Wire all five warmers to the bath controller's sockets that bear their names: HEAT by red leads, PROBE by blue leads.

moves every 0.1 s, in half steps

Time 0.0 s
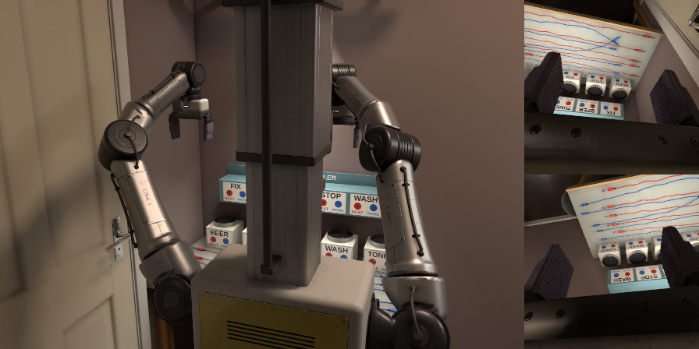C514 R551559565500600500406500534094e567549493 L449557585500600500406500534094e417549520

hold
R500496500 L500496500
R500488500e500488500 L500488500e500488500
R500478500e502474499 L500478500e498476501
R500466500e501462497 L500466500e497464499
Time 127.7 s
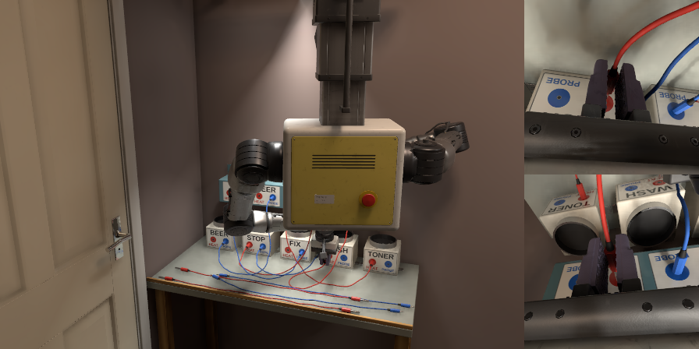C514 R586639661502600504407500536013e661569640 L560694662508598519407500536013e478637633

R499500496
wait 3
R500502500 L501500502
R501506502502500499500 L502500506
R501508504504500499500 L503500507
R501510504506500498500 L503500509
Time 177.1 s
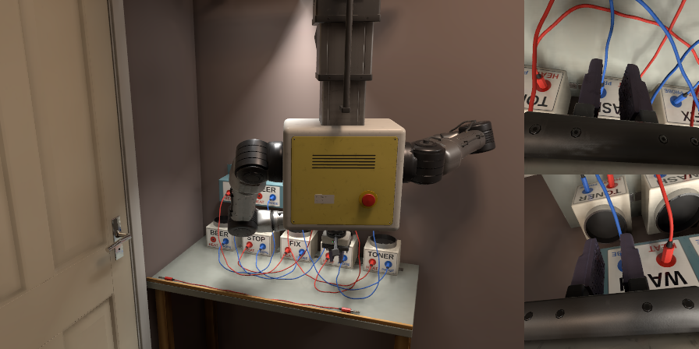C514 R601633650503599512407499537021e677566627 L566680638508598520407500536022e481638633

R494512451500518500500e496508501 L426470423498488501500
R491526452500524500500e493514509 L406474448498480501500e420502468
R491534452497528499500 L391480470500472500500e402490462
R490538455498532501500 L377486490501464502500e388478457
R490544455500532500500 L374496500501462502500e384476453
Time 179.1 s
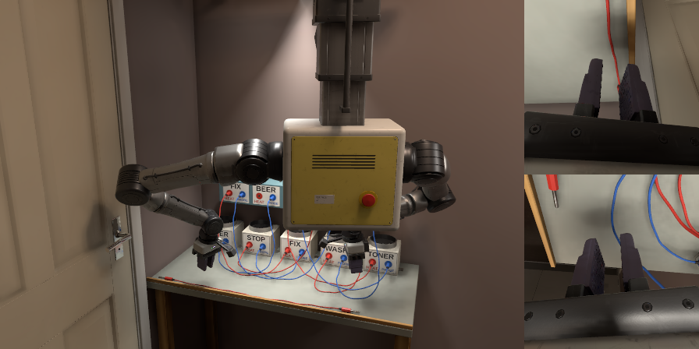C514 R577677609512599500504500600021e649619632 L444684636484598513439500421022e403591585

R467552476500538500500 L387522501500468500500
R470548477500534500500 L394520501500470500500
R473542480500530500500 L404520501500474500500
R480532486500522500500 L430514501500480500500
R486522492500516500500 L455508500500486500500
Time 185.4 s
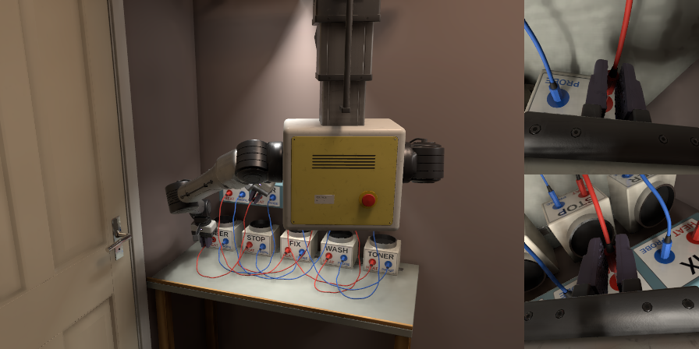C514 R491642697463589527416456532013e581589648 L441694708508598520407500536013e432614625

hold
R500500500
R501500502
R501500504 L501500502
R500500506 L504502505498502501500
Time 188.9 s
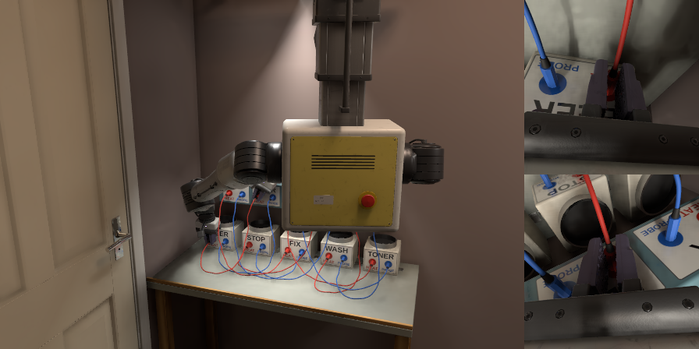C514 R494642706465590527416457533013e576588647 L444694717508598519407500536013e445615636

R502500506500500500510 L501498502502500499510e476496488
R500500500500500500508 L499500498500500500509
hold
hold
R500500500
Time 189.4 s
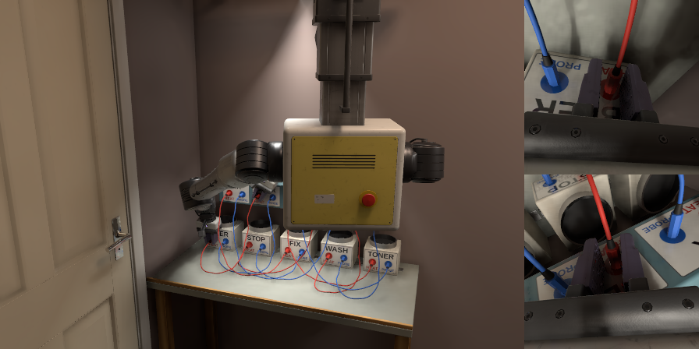C514 R495642706465590527416458533021e577589647 L445694717508598519407500536022e442615634

hold
L497500499
R500492496 L498492494
R501484485 L494482485
R500470466 L485468465
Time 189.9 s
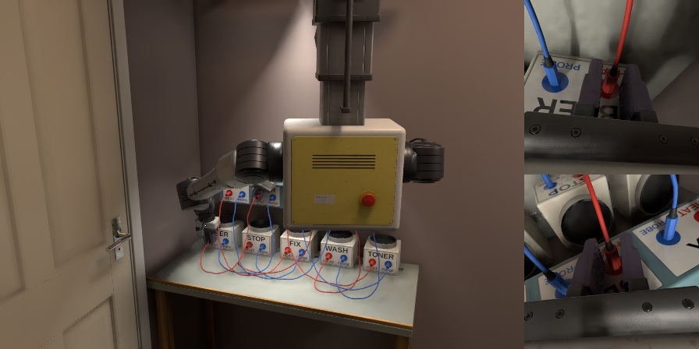C514 R495641705465590527416457532021e579588648 L444693716508598519407500536022e439614632

R499462447499500498540 L475454443
R504462424498500494540 L466444421
R511470408498500490540 L462438405
R529482395497500486540 L468432397
R543492388496500482535 L477428398499500498540
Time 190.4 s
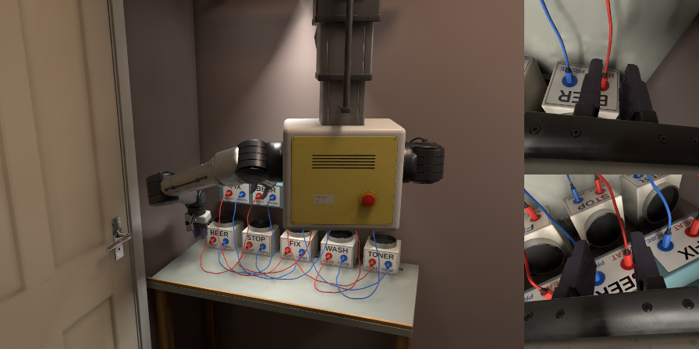C514 R497632684471592526413463533044e590580652 L436678695507598520407500536022e416602612

R554500388494502479500e538482509 L496420403499500498540
R556502387495502476500e530486506 L513410410500500500540
R556500387495500476500e517480504 L530404414498500501540
R555500385493500477500e510482503 L540404419497500499540
R558500387493502477500 L550404424499502498540
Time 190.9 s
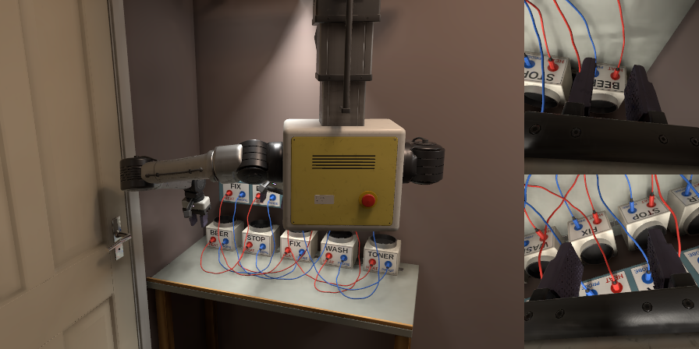C514 R511632655489597523408481534070e597575654 L440655672507598519407500535038e404584592

R556500387496502478500 L556406426500502500532
R551502396496500478500 L556414432
R546500406495500481500 L552422440
R534500430497502486500 L541442455
R523500453497502491500 L528462472
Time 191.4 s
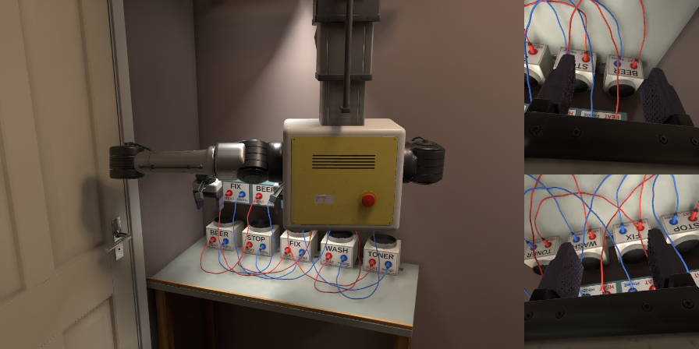C514 R524631630505598521407497536070e595573654 L453634655507598520407499536070e401573583

R511500477498500494500 L514482486
hold
L500500500
hold
hold
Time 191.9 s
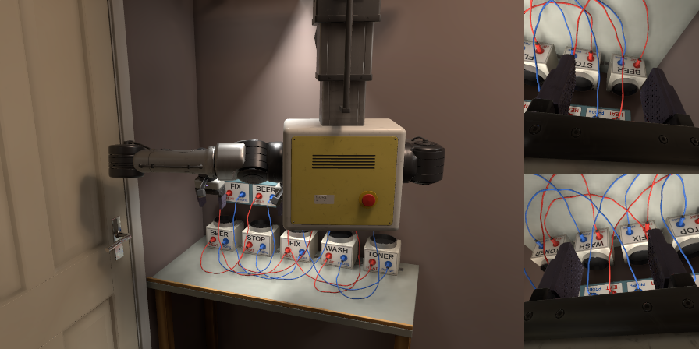C514 R525631627507598520407500536070e594572654 L455632653507598519407500536070e401572582

hold
hold
hold
hold
hold
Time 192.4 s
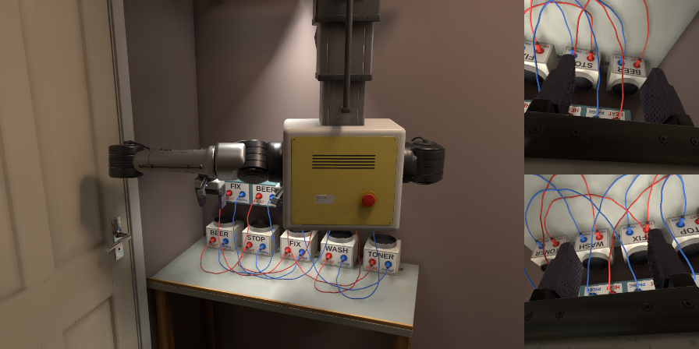C514 R525631627507598520407500536070e594573654 L455632653507598519407500536070e401572582

done
